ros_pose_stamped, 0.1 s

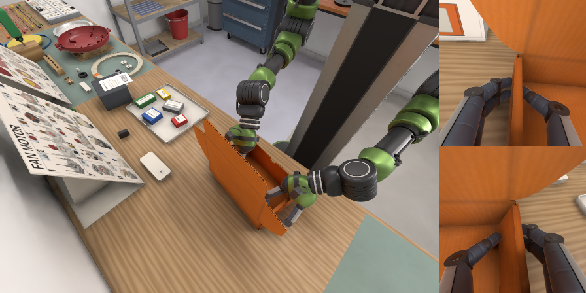R 511 -114 832, 62 -21 -75, -12 -98 17, 22, tips 0 -27 143, 12 12 146, -12 11 146. L 536 110 831, 78 -9 -62, -11 -99 0, 5, tips 0 14 143, 12 -8 146, -12 -8 146. Base. Camera 751 143 1391, -41 -43 -80, -74 68 1
right_pose: {position: {x: 0.5107, y: -0.1138, z: 0.8325}, orientation: {x: 0.936, y: -0.028, z: 0.337, w: 0.103}}
right_gripper: {position: 0.0221}
right_thumb: {thumb_x: 0.0000, thumb_y: -0.0274, thumb_z: 0.1432}
right_index: {index_x: 0.0115, index_y: 0.0122, index_z: 0.1465}
right_middle: {middle_x: -0.0115, middle_y: 0.0113, middle_z: 0.1460}
left_pose: {position: {x: 0.5362, y: 0.1099, z: 0.8311}, orientation: {x: 0.900, y: -0.047, z: 0.434, w: 0.025}}
left_gripper: {position: 0.0049}
left_thumb: {thumb_x: 0.0000, thumb_y: 0.0138, thumb_z: 0.1432}
left_index: {index_x: 0.0115, index_y: -0.0081, index_z: 0.1456}
left_middle: {middle_x: -0.0115, middle_y: -0.0083, middle_z: 0.1461}
base: {forward: 0.0000, left: 0.0000, turn_left: 0.000}

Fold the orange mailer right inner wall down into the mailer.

right_pose: {position: {x: 0.5111, y: -0.1119, z: 0.8314}, orientation: {x: 0.936, y: -0.024, z: 0.336, w: 0.105}}
right_gripper: {position: 0.0019}
right_thumb: {thumb_x: 0.0000, thumb_y: -0.0140, thumb_z: 0.1403}
right_index: {index_x: 0.0115, index_y: -0.0012, index_z: 0.1410}
right_middle: {middle_x: -0.0115, middle_y: 0.0004, middle_z: 0.1415}
left_pose: {position: {x: 0.5359, y: 0.1067, z: 0.8254}, orientation: {x: 0.889, y: -0.046, z: 0.454, w: 0.024}}
left_gripper: {position: 0.0000}
left_thumb: {thumb_x: 0.0000, thumb_y: 0.0078, thumb_z: 0.1402}
left_index: {index_x: 0.0115, index_y: -0.0002, index_z: 0.1421}
left_middle: {middle_x: -0.0115, middle_y: 0.0000, middle_z: 0.1428}
